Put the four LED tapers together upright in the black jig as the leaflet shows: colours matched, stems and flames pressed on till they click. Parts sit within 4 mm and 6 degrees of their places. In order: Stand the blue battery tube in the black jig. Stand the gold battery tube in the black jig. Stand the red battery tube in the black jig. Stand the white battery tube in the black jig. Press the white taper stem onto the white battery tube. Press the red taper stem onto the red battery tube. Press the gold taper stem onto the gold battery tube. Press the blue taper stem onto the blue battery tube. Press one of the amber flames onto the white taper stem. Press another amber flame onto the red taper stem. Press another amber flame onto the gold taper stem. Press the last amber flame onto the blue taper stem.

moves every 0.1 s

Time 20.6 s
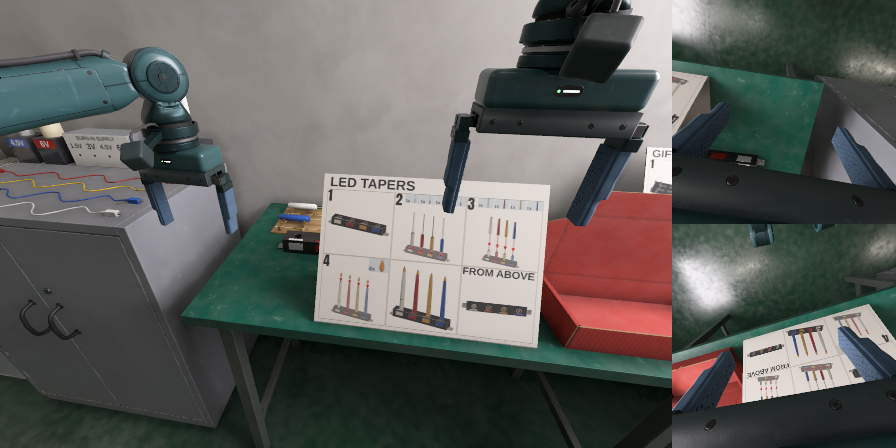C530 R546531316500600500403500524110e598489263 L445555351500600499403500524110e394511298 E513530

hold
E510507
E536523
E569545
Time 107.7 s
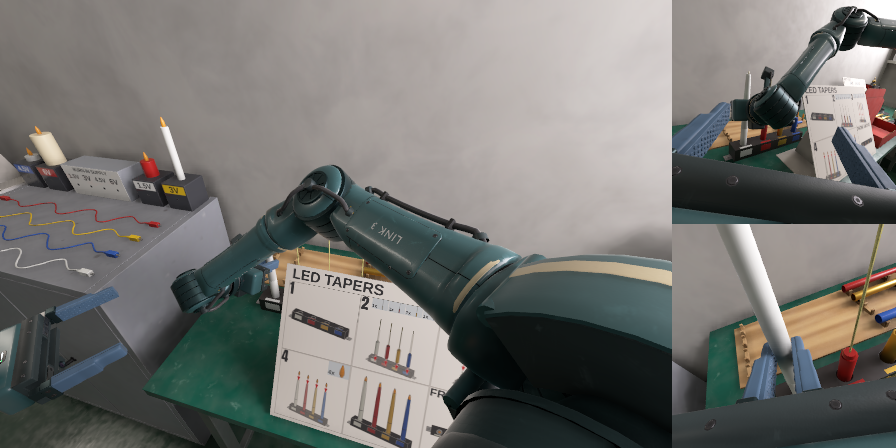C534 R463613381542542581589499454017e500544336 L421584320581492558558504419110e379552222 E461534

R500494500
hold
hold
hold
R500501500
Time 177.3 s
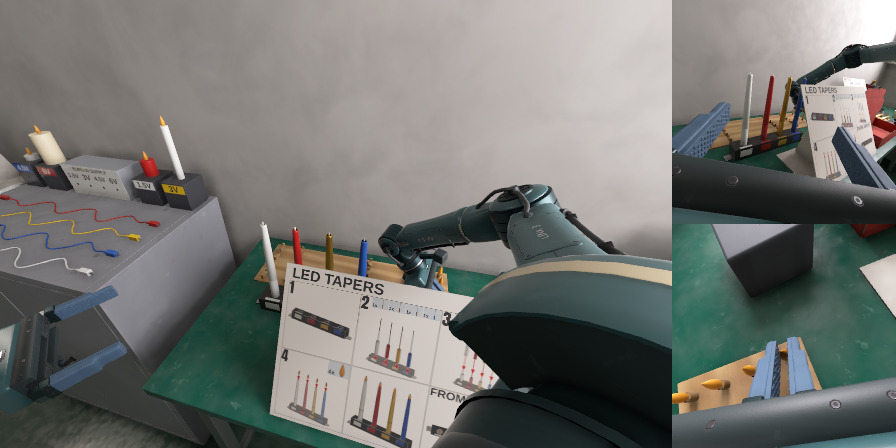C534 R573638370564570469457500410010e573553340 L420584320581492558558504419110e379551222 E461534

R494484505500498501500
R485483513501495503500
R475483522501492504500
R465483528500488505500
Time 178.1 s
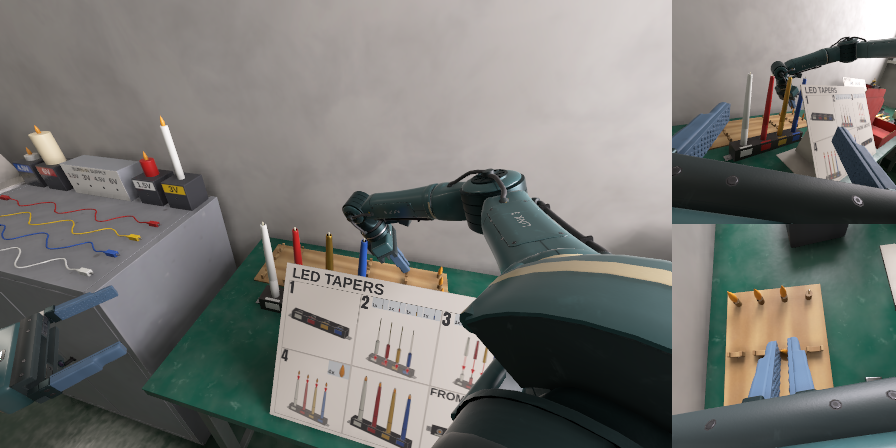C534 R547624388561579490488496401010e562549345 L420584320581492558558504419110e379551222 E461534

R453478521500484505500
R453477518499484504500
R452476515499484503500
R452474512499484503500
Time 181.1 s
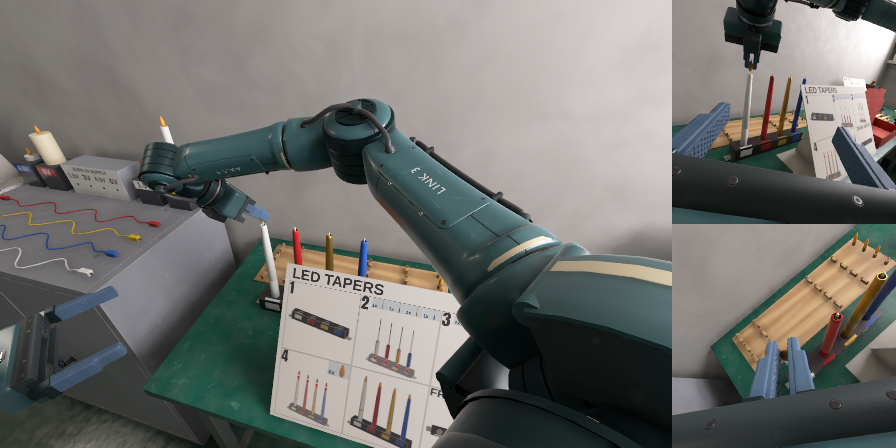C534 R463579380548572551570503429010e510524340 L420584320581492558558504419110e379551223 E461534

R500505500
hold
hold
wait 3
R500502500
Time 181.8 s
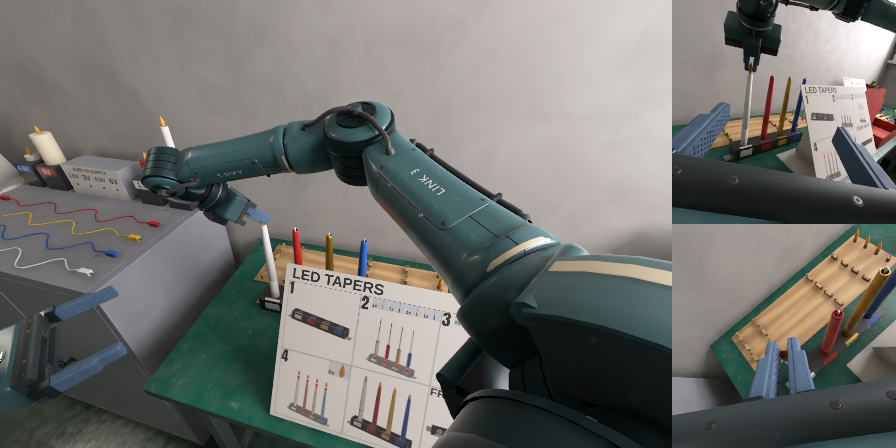C534 R463580380548572551570504429010e510525340 L420584320581492558558504419110e379551223 E461534

R500505500
R500507500
R501507501499500501500
R501510501
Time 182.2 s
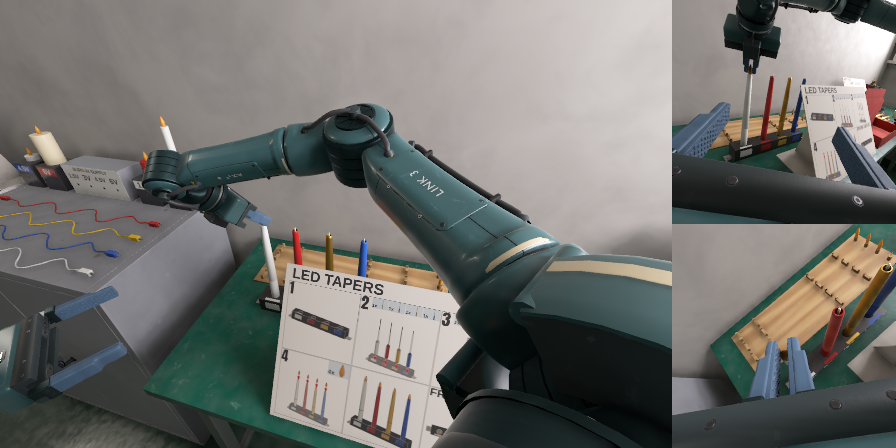C534 R463581380548572551570504429010e510526340 L420584320581492558558504419110e379551223 E461534

R501512501498500501500
R501513501
R501514501
R501515501
R501514501
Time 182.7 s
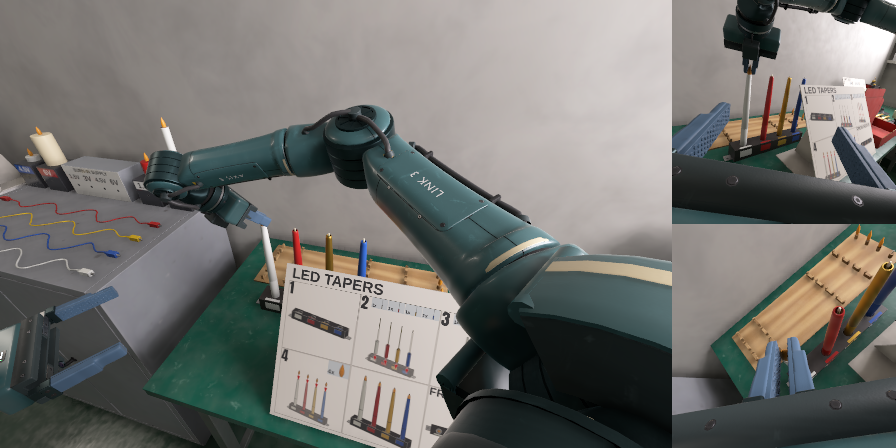C534 R463581381547572551570505428010e510526341 L420584320581492558558504419110e379552223 E461534

R501512501
R501508501498499500500
R501504500499499499500
R500499500
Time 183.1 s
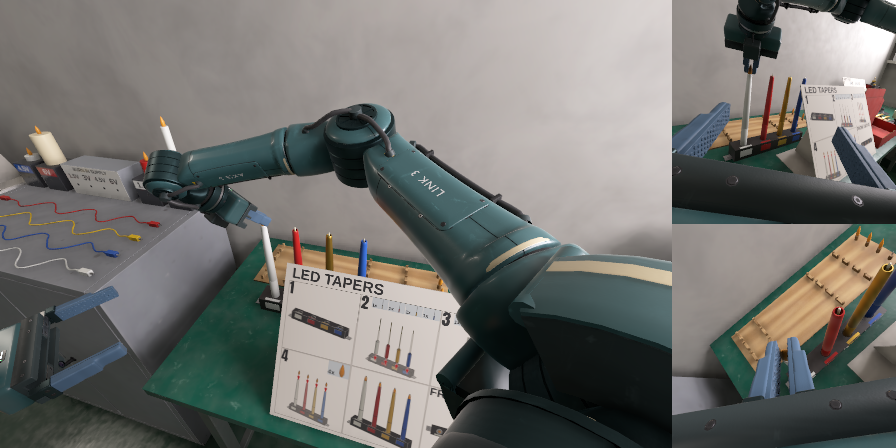C534 R463581381547572551570504429010e510526340 L420584320581492558558504419110e379552223 E461534

R500497500500500499500
R500495500
hold
hold
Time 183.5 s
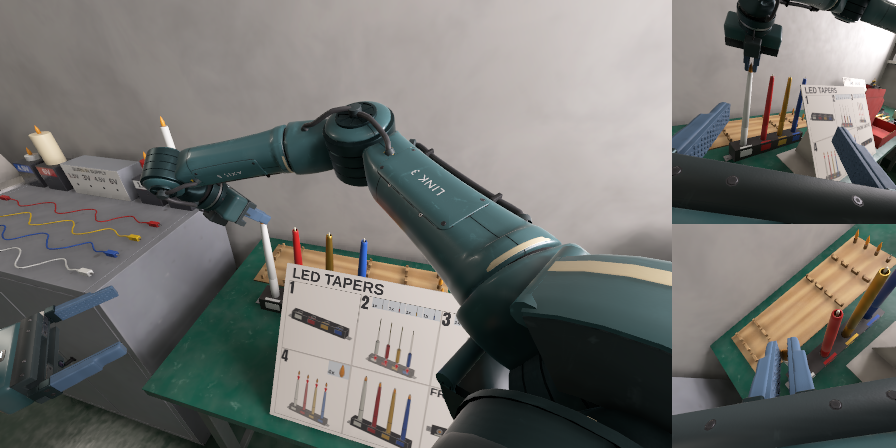C534 R463580380548571551570504429010e510525340 L420584320581492558558504419110e379551223 E461534

hold
R500501500
R500503500
R500504500
R500503501500500500518
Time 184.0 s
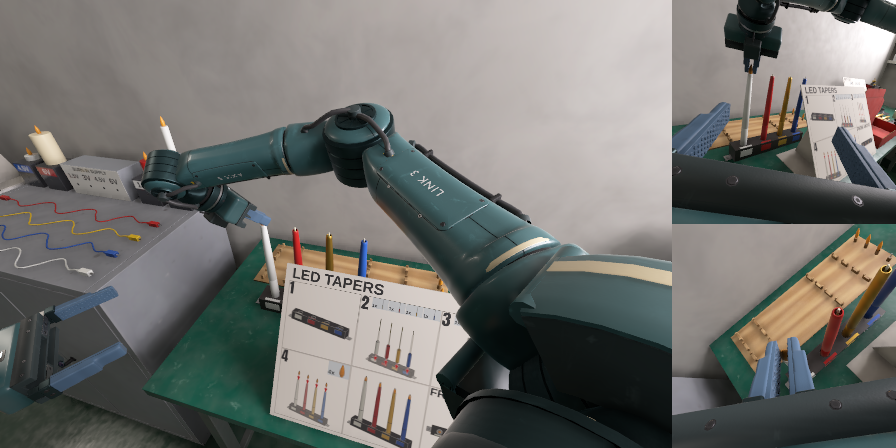C534 R463581380548571551570504429010e510525340 L420584320581492558558504419110e379551222 E461534

R500502501
R500501500
hold
hold
hold
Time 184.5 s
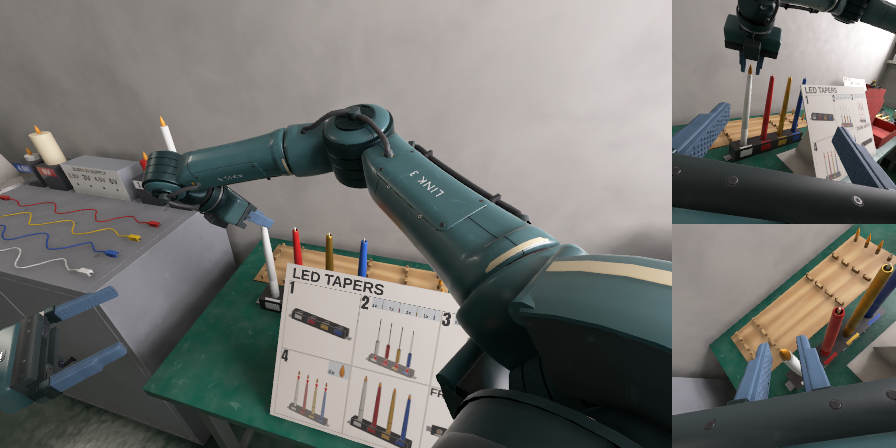C534 R463581380548571551570504429028e510526340 L420584320581492558558504419110e379551223 E461534

R498496497
R495492494
R493488493
R495486495499501501500e495487495
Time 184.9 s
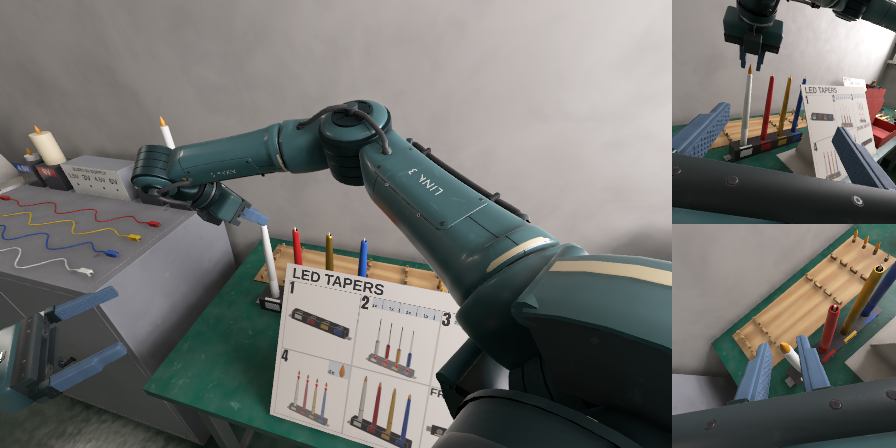C534 R461578378548572551570504429028e508524339 L420584320581492558558504419110e379551223 E461534

R503487502498502503500e503483498
R512490510498503504500
R525497519497505505500
R534502525496508507500
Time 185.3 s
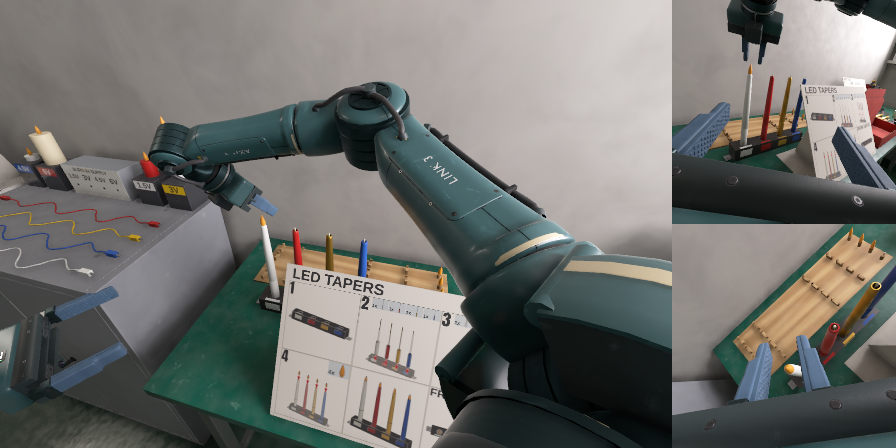C534 R468575383546576545565505425028e513520340 L420584320581492558558504419110e380552223 E461534

R541509526496510507500
R545514524496510506500
R546520521497510505500
R546523517498510505500
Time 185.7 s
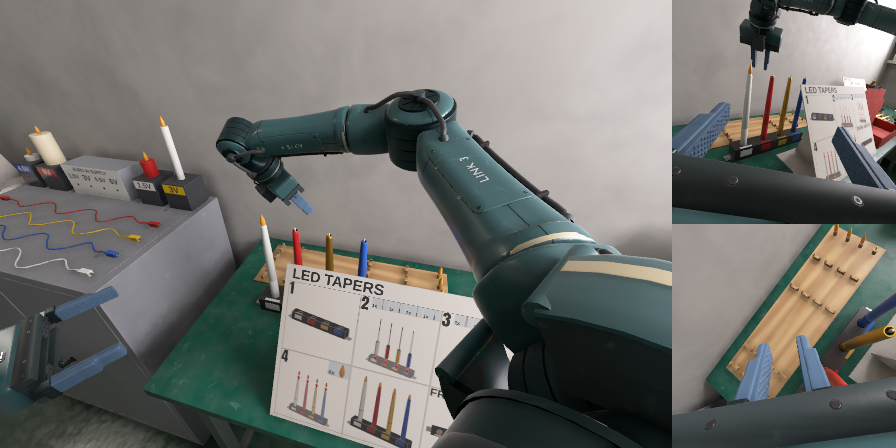C534 R487581393545582535553507415028e529522345 L420584320581492558558504419110e379552223 E461534

R546525513498511504500
R547526509498512502500
R547528505499512501500
R547529502500513499500
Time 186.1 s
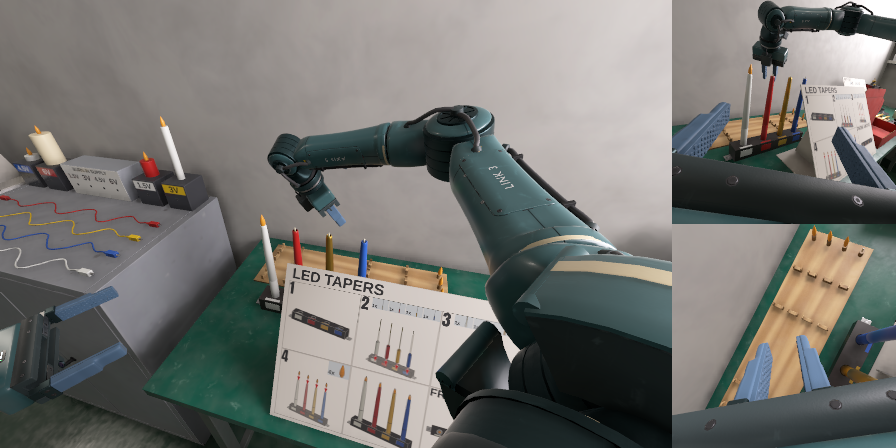C534 R507592396547584525538507408028e544527347 L420584320581492558558504419110e379552223 E461534

R547530499500514498500
R547530497499515497500
R547529494499516496500
R547528492499517495500
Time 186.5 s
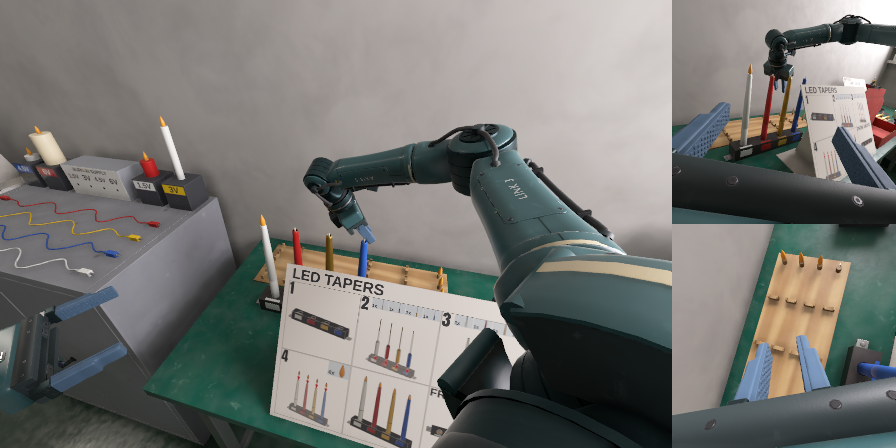C534 R527605394556582513516505401028e554533347 L420584320581492558558504419110e379552223 E461534

R547527490499517494500
R546526489498517493500
R545525489498518493500
R544525489498517493500
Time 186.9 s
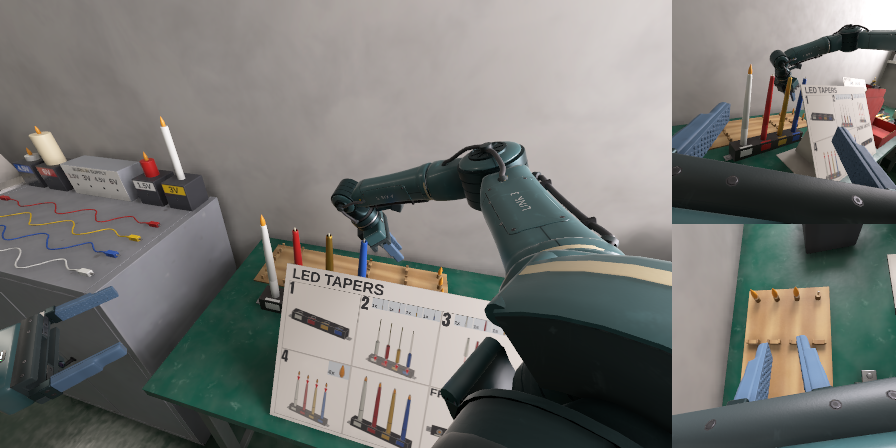C534 R546616389565576496491502400028e560539346 L420584320581492558558504419110e379552223 E461534

R544527489498515493500
R543529488498513494500
R538529489498509496500
R530527491499505498500
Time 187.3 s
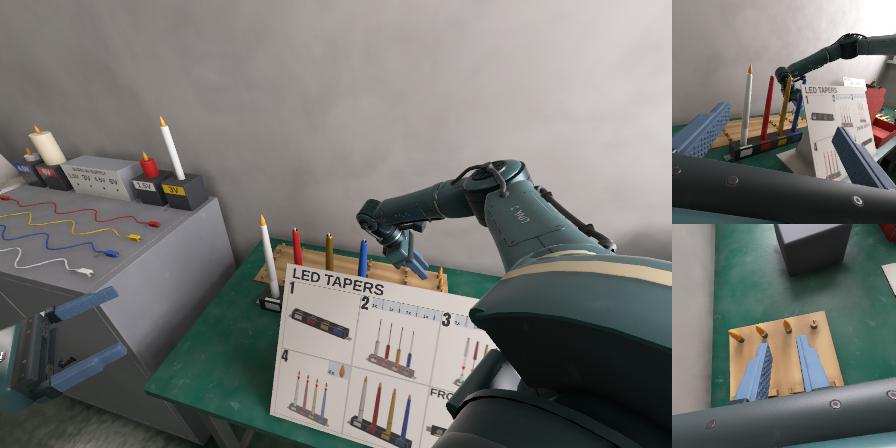C534 R563628384568571482475500403028e563546345 L420584320581492558558504419110e379552223 E461534

R519520494499502499500
R511513496
R504506498500500500500
hold
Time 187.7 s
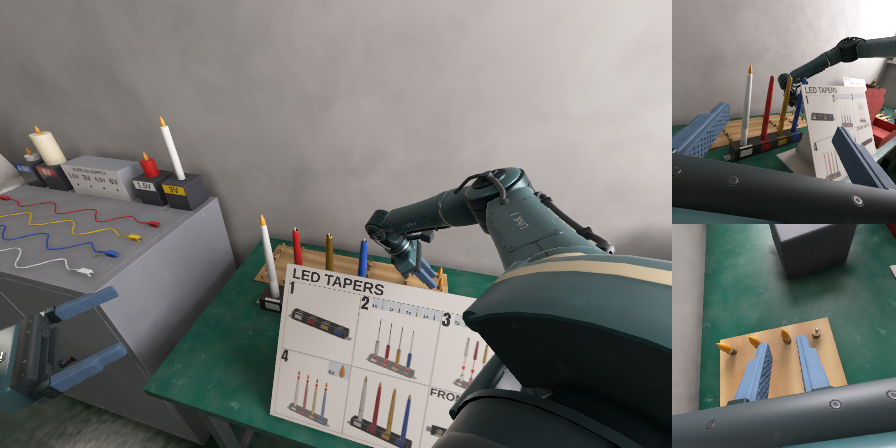C534 R567632383569570481474500404028e565548344 L420584320581492558558504419110e379552223 E461534

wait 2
R500500501
R501502500
R503504499
R507507498
